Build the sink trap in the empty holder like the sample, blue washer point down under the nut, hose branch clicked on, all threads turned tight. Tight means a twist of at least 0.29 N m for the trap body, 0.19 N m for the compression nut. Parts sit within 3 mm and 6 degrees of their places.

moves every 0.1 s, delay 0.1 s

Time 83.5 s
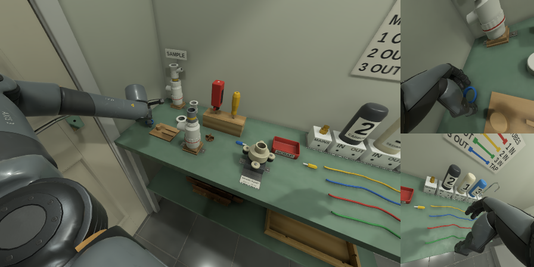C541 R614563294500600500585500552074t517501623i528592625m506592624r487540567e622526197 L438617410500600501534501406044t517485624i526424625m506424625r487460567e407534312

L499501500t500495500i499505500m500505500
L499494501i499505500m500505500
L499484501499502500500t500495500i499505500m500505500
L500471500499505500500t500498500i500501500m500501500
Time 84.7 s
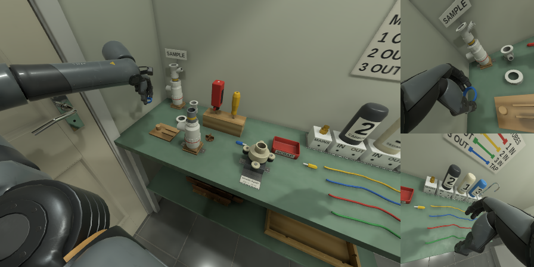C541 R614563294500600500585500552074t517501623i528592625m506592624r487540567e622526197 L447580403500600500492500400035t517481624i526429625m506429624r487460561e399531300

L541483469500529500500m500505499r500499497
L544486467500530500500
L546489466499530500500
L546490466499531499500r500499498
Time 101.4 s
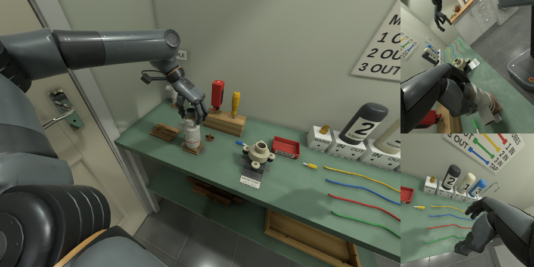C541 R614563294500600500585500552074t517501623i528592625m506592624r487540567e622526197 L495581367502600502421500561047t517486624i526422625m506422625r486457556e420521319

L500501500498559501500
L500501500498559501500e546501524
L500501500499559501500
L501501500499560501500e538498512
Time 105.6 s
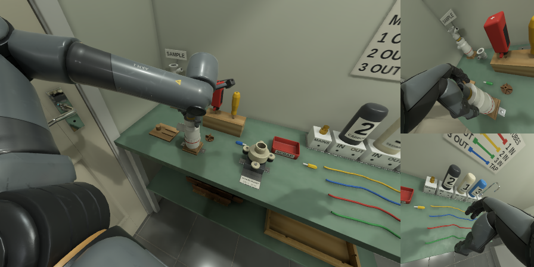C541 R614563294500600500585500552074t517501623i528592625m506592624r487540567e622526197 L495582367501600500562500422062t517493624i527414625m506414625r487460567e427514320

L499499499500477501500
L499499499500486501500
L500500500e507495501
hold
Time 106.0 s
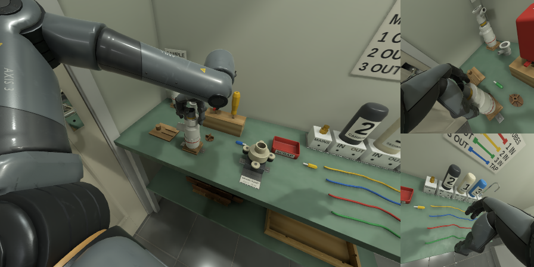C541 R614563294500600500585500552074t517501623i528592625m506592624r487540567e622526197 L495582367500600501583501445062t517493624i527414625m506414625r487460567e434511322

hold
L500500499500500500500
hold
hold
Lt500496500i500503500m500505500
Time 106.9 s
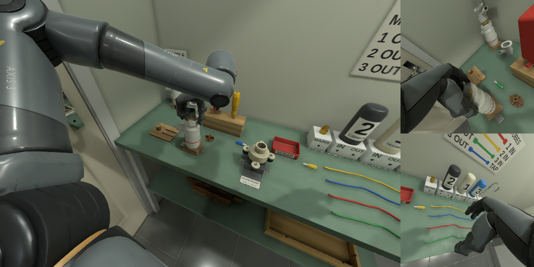C541 R614563294500600500585500552074t517501623i528592625m506592624r487540567e622526197 L495582367500600500583500445053t517489624i527418625m506420625r487460567e435511322

L500500500500502500500t500501500i500505500m500501500
L500500500500507500500i500505500
L500500500500513500500t499500500i500501500m500502499
L500500500499523500500t500485499i500505499m500508498r500500499
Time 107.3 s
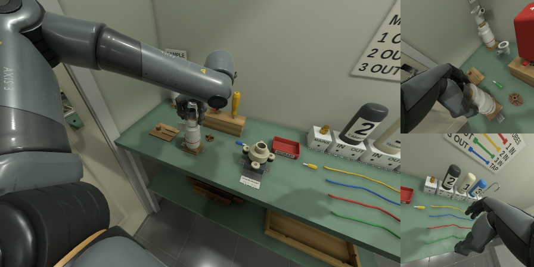C541 R614563294500600500585500552074t517501623i528592625m506592624r487540567e622526197 L495582367499600500577501436052t517490624i526422625m506421625r487460567e432512321

L500501500499534499500t502470495i499512498m500515496r500500497
L500501500499545499500t503461490i499518496m500518494
L501501499499553500500t503463490r500500497
L501501498500557500500t503463490i498520496m500519494r500500497
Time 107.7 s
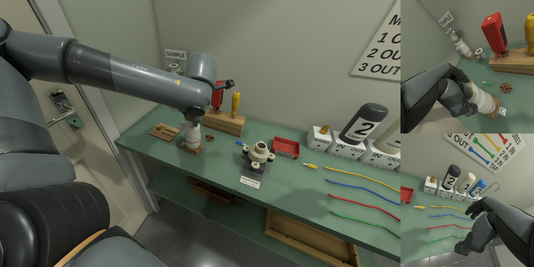C541 R615563294500600500585500552074t517501623i528592625m506592624r487540567e622526197 L495582367499600499525500403047t517486624i526422625m506423624r487460564e416519314

L501501499499558499500r500500497
L501501499499555499500r500500497
L500501499499552499500
L500501499499549499500r500499497
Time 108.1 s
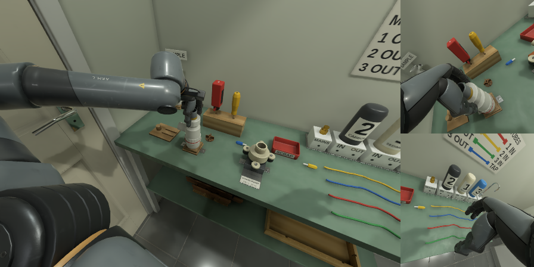C541 R615563294500600500585500552074t517501623i528592625m506592624r487540567e622526197 L496582367499600500446500416047t517486624i526422625m506423624r487460560e403529304

L500502500499546499500
L499502500499545500500
L499502499499545500500r500499498
L500502499499545500500
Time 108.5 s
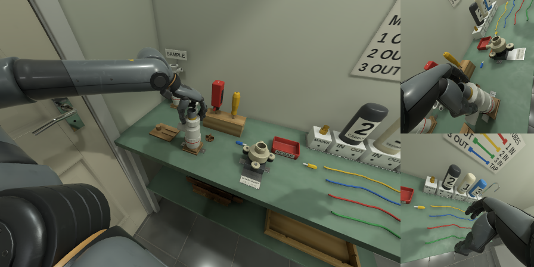C541 R614563294500600500585500552074t517501623i528592625m506592624r487540567e622526197 L495582367500600501406500467047t517486624i526422625m506423624r487458558e403528304

L500502499499548500500
L500502499498552501500
L500501499498556501500
L500501499499558501500e545491534
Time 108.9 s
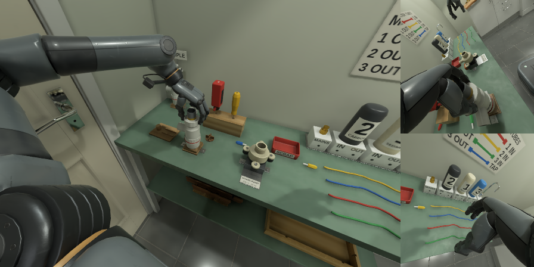C541 R614563294500600500585500552074t517501623i528592625m506592624r487540567e622526197 L495582366500600501408500540047t517486624i526422625m506423624r486458557e415523316

L500501499499559500500
L499501499499559501500e547498528
L499501499499559501500
L500501500499560502500e542501519
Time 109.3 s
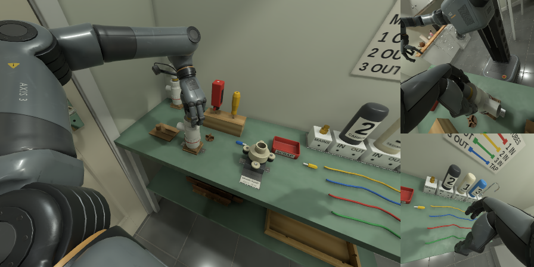C541 R614563294500600500585500552074t517501623i528592625m506592624r487540567e622526197 L495582366501600501471499596047t517486624i526422625m506423624r486458557e434521327

L499501500499559502500e537498513
L499500500499559502500
L499500500499552502500e519499504
L499500500499540502500
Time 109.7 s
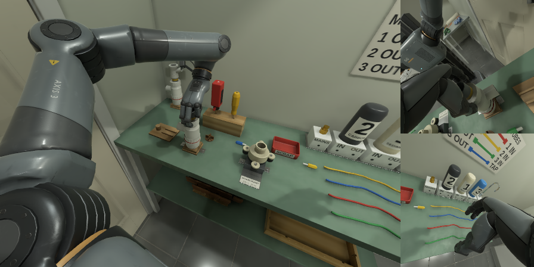C541 R614563294500600500585500552074t517501623i528592625m506592624r487540567e622526197 L495582366501600500550499586047t517486624i526422625m506423624r486458557e445521331

L499500500500527501500
L499500500500518501500e503497500
L499500500500511501500
L500500500500505501500
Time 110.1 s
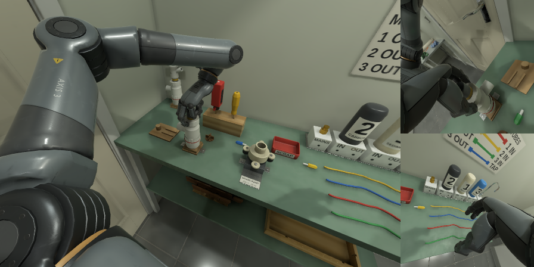C541 R614563294500600500585500552074t517501623i528592625m506592624r487540567e622526197 L495583367501600500574499567047t517486624i526422625m506423624r486458557e446520331

hold
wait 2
Lt503469493i499516497m500515496
Lt501488499i500506499m500506499
L499500499500498501500t500501500i500499500m500499500
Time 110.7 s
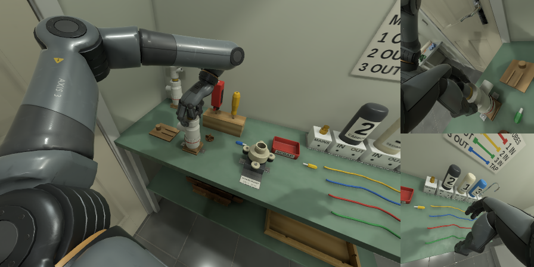C541 R614563294500600500585500552074t517501623i528592625m506592624r487540567e622526197 L495583367500600500574500567048t517487624i526422625m506423624r486458557e446520331

L499500499500495501500t500501500i500499500m500499500
L500500500500487500500t500501500i500498500m500498500
L500500500500476500500t500501500i500498500m500498500
L500500500500460500500t500504500i500495500m500495500r500500501e495499498
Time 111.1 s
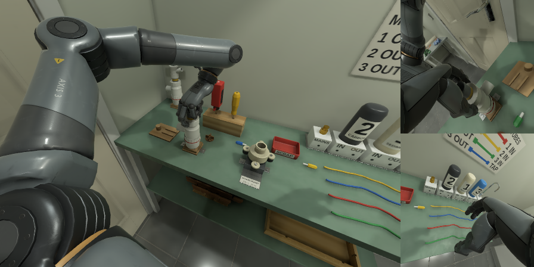C541 R614563294500600500585500552074t517501623i528592625m506592624r487540567e622526197 L495583367500600500560500580053t516490624i527420625m506421625r486458557e446521331

L500500499500448500500t501506500i501493500m500493500r500501505
L500499499501442500500t501504500e478498493
L500500500501441499500t500501500i500498500r500501505
L500499500501441499500t500499500r500501505e463497484
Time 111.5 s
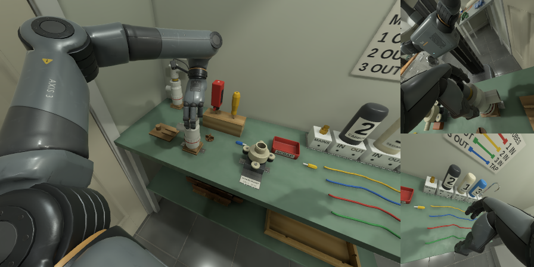C541 R614563294500600500585500552074t517501623i528592625m506592624r487540567e622526197 L495583366499600501483499599064t517494624i527413625m506414625r487459561e437520328

L500500499500442499500r500501505
L501500499501442499500t500499500
L501500500501441500500e454502469
L500499500501442500500t500499500
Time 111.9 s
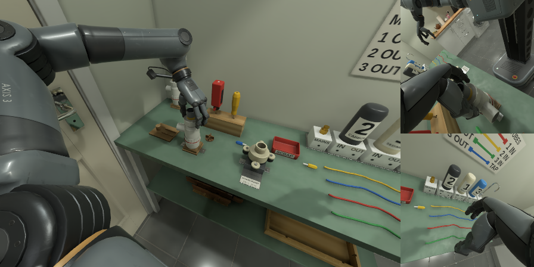C541 R615563294500600500585500552074t517501623i528592625m506592624r487540567e622526197 L495583366499600500414499551063t517493624i527414625m506414625r487460566e420520318

L501499500501444499500
L501500500501448499500
L501500500502452499500
L502499499502455499500
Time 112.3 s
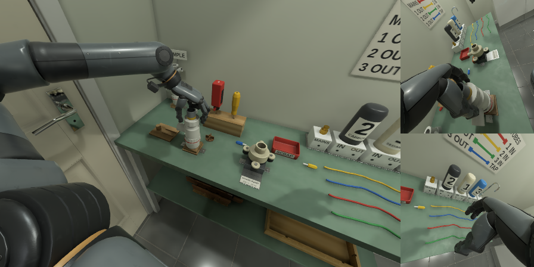C541 R615563294500600500585500552074t517501623i528592625m506592624r487540567e622526197 L495583367499600499403499476062t517493624i527414625m506414625r487460566e405526306

L502498499502456499500
L502499499502455500500
L501499500501454500500
L501500500501451500500
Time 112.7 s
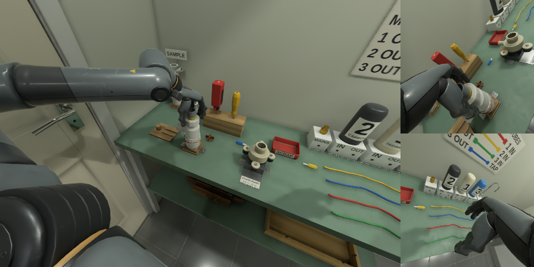C541 R614563294500600500585500552074t517501623i528592625m506592624r487540567e622526197 L495582367499600499439499421062t517493624i527414625m506414625r487460566e402529303

L501500500501448500500
L501499501502445500500e529478525
L500499501501442500500
L499498501501441501500
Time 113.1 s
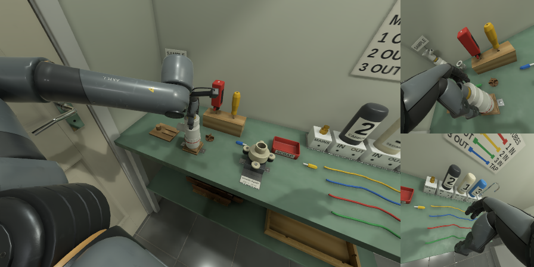C541 R614563294500600500585500552074t517501623i528592625m506592624r487540567e622526197 L495582367501600500515500401062t517493624i527414625m506414625r487460566e413521312

L499500500501446501500e550473525
L500500500501456502500
L500499499500468501500
L499500499500479501500
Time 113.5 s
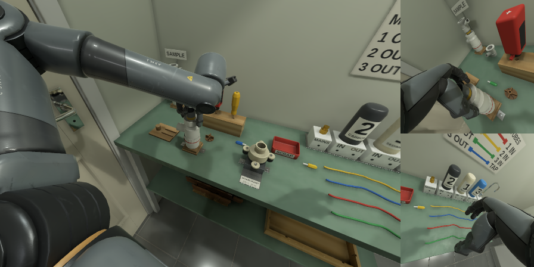C541 R614563294500600500585500552074t517501623i528592625m506592624r487540567e622526197 L495582367500600500572500431062t517493624i527414625m506414625r487460566e429513321

L499500500500488500500
L500500500500495500500
hold
hold
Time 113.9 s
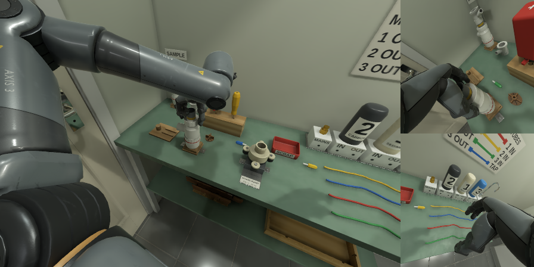C541 R614563294500600500585500552074t517501623i528592625m506592624r487540567e622526197 L495582367500600501580500439062t517493624i527414625m506414625r487460566e432513322

Lt500496500i500505500m500505500
hold
Lt500496500i500505500m500505500
Lt500496500i500505500m500505500
L500500500500501500500t500496500i500505500m500505500
